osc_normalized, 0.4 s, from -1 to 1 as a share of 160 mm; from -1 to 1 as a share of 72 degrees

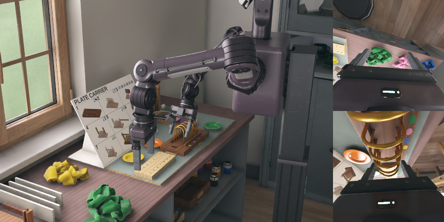R 411 -138 89, 10 51 -85, -98 20 0, 71. L 331 507 285, 0 0 -100, 0 100 0, 110. Base. Camera -159 1765 973, 29 -88 -36, -95 -32 0

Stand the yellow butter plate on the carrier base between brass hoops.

[0.013, 0.015, 0.227, 0.002, -0.028, 0.035, -1.00, 0.000, 0.000, 0.000, 0.000, 0.000, 0.000, -1.00, 0.000, 0.000, 0.000]
